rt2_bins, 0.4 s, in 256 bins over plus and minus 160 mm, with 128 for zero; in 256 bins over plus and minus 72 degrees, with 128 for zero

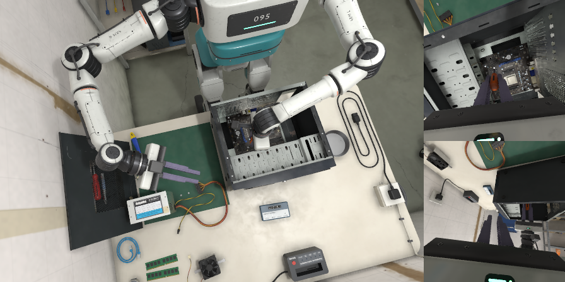R 531 -305 1019, 36 77 -53, -91 42 0, 16. L 434 -57 856, 0 1 -100, -99 17 0, 20. Base. Camera 609 -260 1802, -22 5 -97, 25 97 -1

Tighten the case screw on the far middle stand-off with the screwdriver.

0 128 128 128 128 128 128 224 127 128 128 128 128 217 255 128 128 128
